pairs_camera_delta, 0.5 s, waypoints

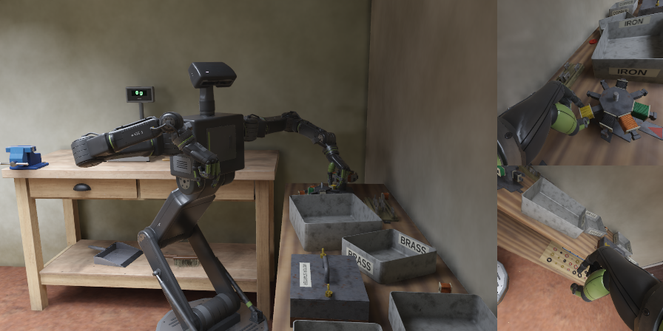R -132 58 1391, 1 98 22, 98 4 -20, 13, tips 15 27 124, 15 67 126, 7 43 74, -10 40 66, -21 39 60. L 364 85 1853, -22 97 -4, -68 -13 73, 9, tips 15 -29 124, 17 -62 126, 6 -45 62, -10 -43 56, -22 -42 51. Base. Camera 562, -2 -98 -21

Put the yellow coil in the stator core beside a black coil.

R: rotation rx=-0.1 ry=+0.0 rz=+0.0 grip=-1 thumb thumb_x=+0 thumb_y=+0 thumb_z=+0 index index_x=+0 index_y=+0 index_z=+0 middle middle_x=+0 middle_y=+0 middle_z=+0 ring ring_x=+0 ring_y=+0 ring_z=+0 little little_x=-1 little_y=+0 little_z=+0 | L: position x=-16 y=+3 z=-13 rotation rx=+0.0 ry=+0.6 rz=+0.2 grip=-9 thumb thumb_x=+3 thumb_y=-22 thumb_z=-7 index index_x=+2 index_y=+21 index_z=-8 middle middle_x=+0 middle_y=+0 middle_z=+0 ring ring_x=+0 ring_y=+0 ring_z=+0 little little_x=+0 little_y=+0 little_z=+0 | base forward=+0 left=+0 turn_left=+0.0
